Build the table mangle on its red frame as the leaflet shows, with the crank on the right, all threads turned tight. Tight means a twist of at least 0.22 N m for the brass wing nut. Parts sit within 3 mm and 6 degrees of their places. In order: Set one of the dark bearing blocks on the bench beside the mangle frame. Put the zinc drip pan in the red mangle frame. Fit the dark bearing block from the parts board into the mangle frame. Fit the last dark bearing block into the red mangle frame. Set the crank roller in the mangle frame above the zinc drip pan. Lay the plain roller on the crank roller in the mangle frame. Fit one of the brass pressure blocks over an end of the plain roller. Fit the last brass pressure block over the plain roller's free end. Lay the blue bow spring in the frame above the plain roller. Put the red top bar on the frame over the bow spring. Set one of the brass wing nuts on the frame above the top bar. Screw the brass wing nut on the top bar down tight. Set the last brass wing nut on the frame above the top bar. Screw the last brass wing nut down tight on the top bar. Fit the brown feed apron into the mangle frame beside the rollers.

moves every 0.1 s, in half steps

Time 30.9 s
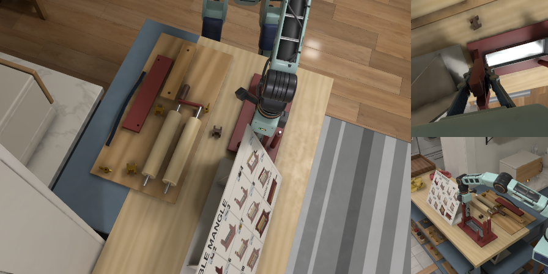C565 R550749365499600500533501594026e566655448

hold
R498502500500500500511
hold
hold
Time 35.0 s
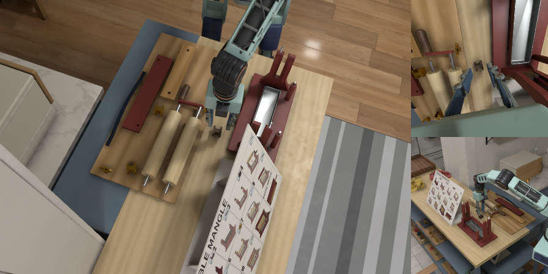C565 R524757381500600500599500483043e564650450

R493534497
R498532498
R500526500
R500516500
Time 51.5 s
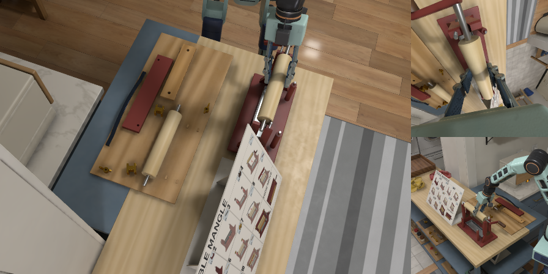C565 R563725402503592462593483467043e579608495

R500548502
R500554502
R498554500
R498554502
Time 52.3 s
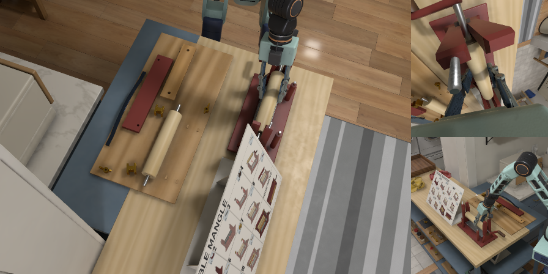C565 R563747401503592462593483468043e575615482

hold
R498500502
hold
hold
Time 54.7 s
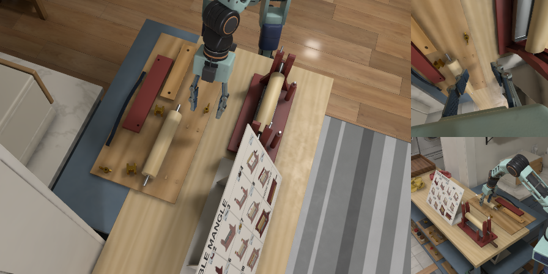C565 R511742385492594467594496467065e561627466

R404520466498500502500
R406524465498500502500e447552463
R415528466499500504500e453558463
R425532467e456558469
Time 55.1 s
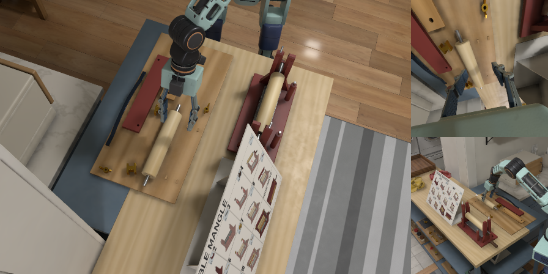C565 R490747377491594468594498467070e549639457

R450530476499500504500e469544478
R472524486499500504503
R490514492
hold
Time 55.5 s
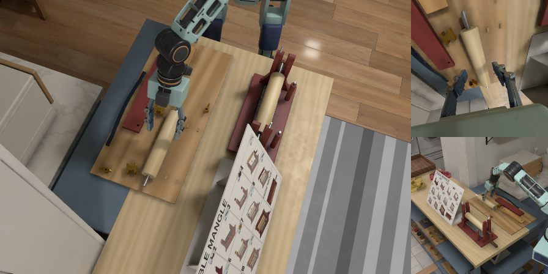C565 R483752373489594468594500467073e544646453

R502500500500500500500
hold
hold
hold
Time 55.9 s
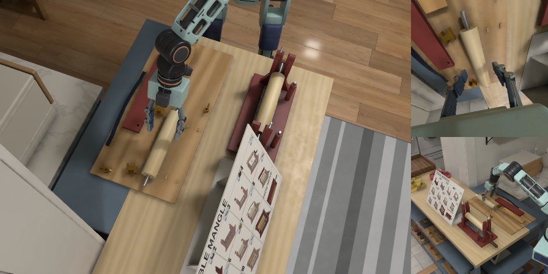C565 R483752373489594468594500467073e544647453

R499514496500500500493
R496528491500500500489
R495536489
R495536489
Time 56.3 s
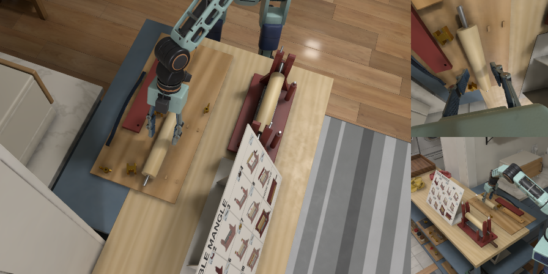C565 R482757371489594468594500467061e543650451

R496532491
R496526491
R496520493
R499514494
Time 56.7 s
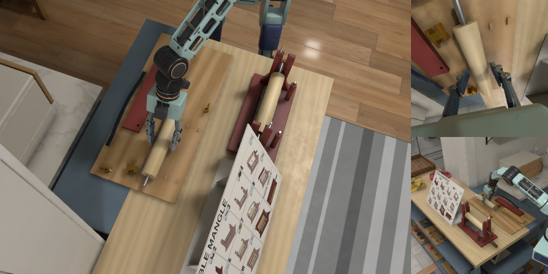C565 R481764369489594468594500467062e541656450

hold
hold
hold
R500500500500500500470
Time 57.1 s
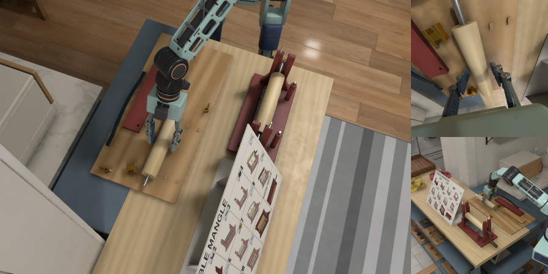C565 R481764369489594468594500467062e541656449

hold
hold
hold
hold
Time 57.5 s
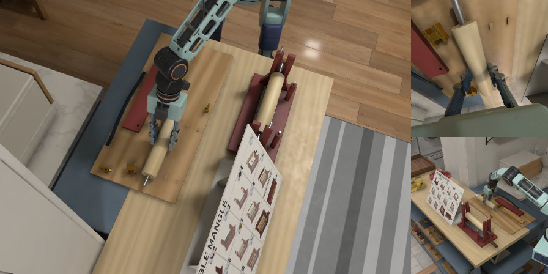C565 R481764369489594468594500467043e541656449

hold
hold
hold
R500486500
R500468500
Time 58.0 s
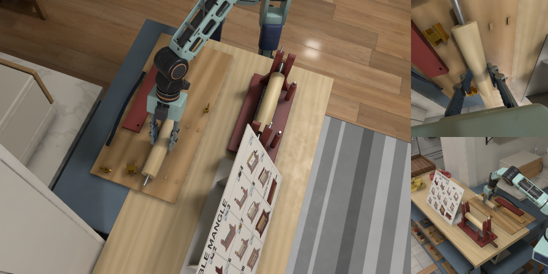C565 R481764369489594468594500467043e541656450

R502440500
R509420502498500498500
R522408507
R536406513498500498500e539438526
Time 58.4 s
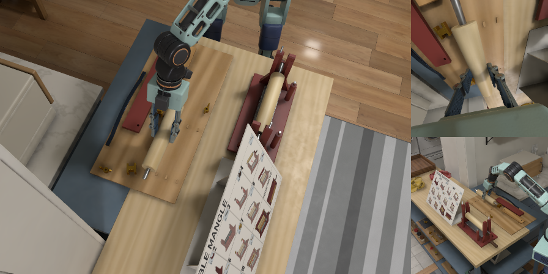C565 R484748370489594467594499467043e544646454

R549408516
R553412519
R558416520500500498500
R562418521
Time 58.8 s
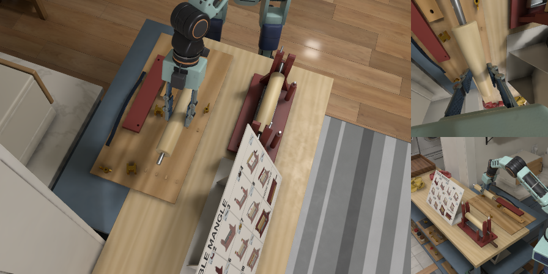C565 R493731373490593466594498467043e554632462

R566418522
R571422523
R571426523502502498500e547458545
R573428523501502496500e543462546
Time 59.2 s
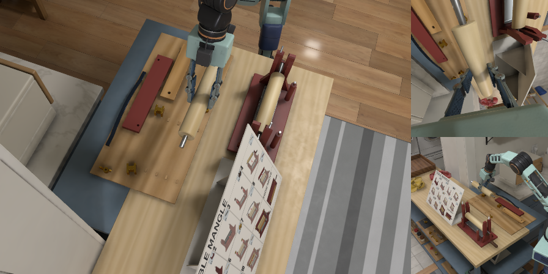C565 R510712379491593466594497466043e564621472

R577432526501500494500e536462551
R580436527
R584442528499498494500
R587450530501498494500
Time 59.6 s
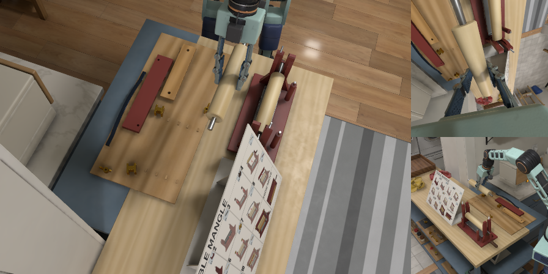C565 R527699385494594465594493466043e571612485

R593460531500500492500
R595472530498500492500
R595500530498498492500
R589526531499498494500
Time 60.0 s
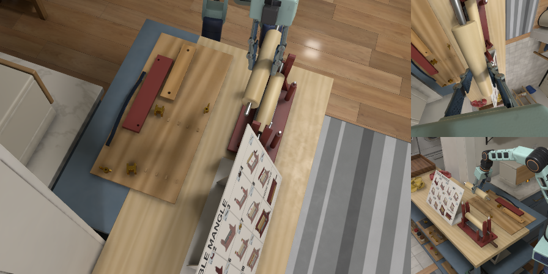C565 R545693391499593464593488466043e575606497

R569556524497500495500e516496519
R551578517497500495500e518504498
R529586510499500496500
R514584507
